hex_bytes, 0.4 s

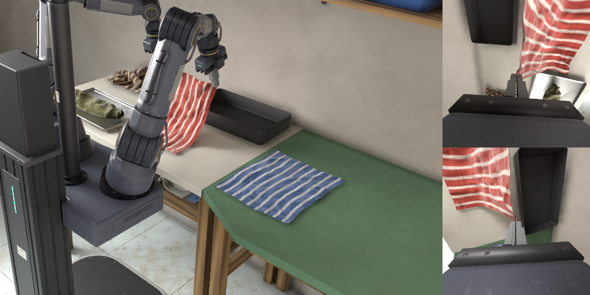R 25 696 1705, 20 95 24, 60 -32 73, 1. L -163 695 1860, 20 95 24, -60 32 -74, 2. Base. Camera 919, 3 49 87, 100 -7 0

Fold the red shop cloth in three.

7DF96153A52C7FB7F5FFF8186A9541AED80480DFE0800800800
